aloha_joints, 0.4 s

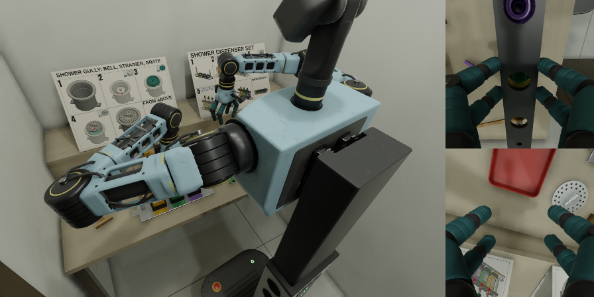R joints 87 31 -88 101 88 -91 -34, 454 -79 214, -1 0 -100, -23 97 0, 57, tips 19 -37 131, 19 37 131, -19 37 131, -19 -37 131. L joints 47 66 -59 136 72 -96 59, 337 215 160, 0 0 -100, -100 10 0, 34, tips 19 24 130, 19 -26 131, -19 -25 131, -19 25 130. Torso joints 804. Base. Camera -215 423 778, 60 -45 -66, -56 -83 6
[0.814, 1.145, -1.021, 2.367, 1.258, -1.668, 1.026, 0.30, 0.019, 0.024, 0.130, 0.019, -0.026, 0.131, -0.019, -0.025, 0.131, -0.019, 0.025, 0.130, 1.525, 0.546, -1.541, 1.759, 1.536, -1.585, -0.593, 0.51, 0.019, -0.037, 0.131, 0.019, 0.037, 0.131, -0.019, 0.037, 0.131, -0.019, -0.037, 0.131, 0.804, 0.000, 0.000, 0.000]

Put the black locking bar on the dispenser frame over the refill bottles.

[0.791, 1.142, -1.041, 2.356, 1.221, -1.642, 1.019, 0.17, 0.019, 0.007, 0.124, 0.019, 0.003, 0.119, -0.019, 0.003, 0.119, -0.019, -0.003, 0.119, 1.525, 0.546, -1.541, 1.759, 1.536, -1.585, -0.593, 0.52, 0.019, -0.037, 0.131, 0.019, 0.037, 0.131, -0.019, 0.037, 0.131, -0.019, -0.037, 0.131, 0.804, 0.000, 0.000, 0.000]
